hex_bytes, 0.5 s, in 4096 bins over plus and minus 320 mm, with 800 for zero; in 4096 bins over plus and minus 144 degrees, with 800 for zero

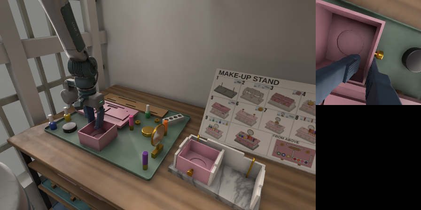R -252 440 596, 0 100 0, -91 0 42, 18. Base. Camera 483, 2 49 87, 100 -4 0

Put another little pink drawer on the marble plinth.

8008017EF800800800FFF800800800
